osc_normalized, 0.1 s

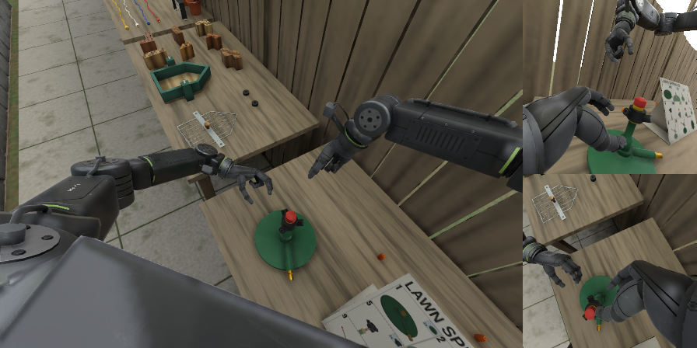R 473 15 285, -64 41 -65, 71 1 -70, 20, tips 13 16 105, 13 61 106, 5 36 62, -8 34 55, -18 33 50. L 431 138 162, -57 -69 -45, -65 71 -26, 46, tips 13 -10 104, 20 -69 105, 5 -68 106, -8 -34 56, -18 -33 50. Base. Camera 124 26 769, 52 18 -83, 33 -94 0

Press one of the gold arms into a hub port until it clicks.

[-0.042, -0.152, -0.073, 0.078, -0.067, 0.122, 0.57, 0.000, 0.007, -0.003, 0.000, -0.019, -0.003, 0.000, 0.000, 0.000, 0.000, 0.000, 0.000, 0.000, 0.000, 0.000, -0.035, -0.069, -0.071, -0.080, 0.128, 0.161, -0.13, 0.000, 0.000, 0.000, 0.000, 0.000, 0.000, 0.000, 0.000, 0.000, 0.000, 0.000, 0.000, 0.000, 0.000, 0.000, 0.000, 0.000, 0.000]
